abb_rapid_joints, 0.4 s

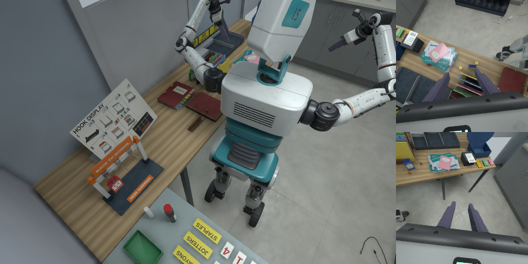R joints 93 42 -58 79 -91 87 -20, 617 -199 341, 43 40 -81, 81 -57 14, 40. L joints 89 61 -51 74 -81 109 -47, 509 386 317, 19 -38 -90, -91 -41 -2, 78. Torso joints 392. Base. Camera -654 -124 1012, 50 34 -79, 50 -86 -5
T_ROB_R: MoveAbsJ [92.6,42.0,-58.4,78.8,-90.6,87.4,-20.1], vmax, fine, tool0;
T_ROB_R: g_MoveTo 39.5;
T_ROB_L: MoveAbsJ [89.1,60.9,-51.1,74.4,-80.8,109.3,-46.8], vmax, fine, tool0;
T_ROB_L: g_MoveTo 78.1;
Set_torso [392.3];
Set_base [0.0,0.0,0.0];

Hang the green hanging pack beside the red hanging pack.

T_ROB_R: MoveAbsJ [92.6,41.9,-58.4,78.8,-90.6,87.4,-20.1], vmax, fine, tool0;
T_ROB_L: MoveAbsJ [89.6,60.6,-58.1,56.9,-83.7,110.7,-75.9], vmax, fine, tool0;
Set_base [-0.1,0.0,0.0];
